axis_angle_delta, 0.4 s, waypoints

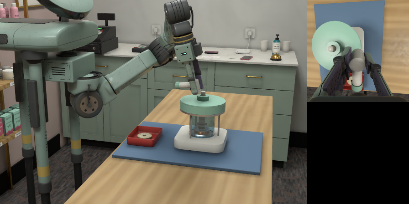R 666 -116 240, 24 10 -97, -1 -99 -10, 27. Base. Camera 879 -1408 564, -25 93 -28, 96 26 0

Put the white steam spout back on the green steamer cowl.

position: 1.5 6.8 0.3; rotation: -0.38 0.92 0.03 13.4; gripper: 1.6
base: 0.0 0.0 0.0
